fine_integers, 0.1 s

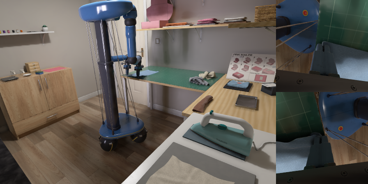R 305 -73 828, -14 1 -99, -99 5 14, 3. L 309 122 827, -13 1 -99, 99 -5 -14, 2. Base. Camera -1194 -1401 1380, 70 62 -36, 65 -76 -6
30463,-7299,82755,20989,-22000,-1553,258,30896,12204,82735,-21995,-20973,1407,187,0,0,0

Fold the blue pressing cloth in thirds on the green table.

29732,-7149,83547,20483,-22217,-1829,460,30353,12245,83506,-22179,-20425,1722,156,-20,-2,0
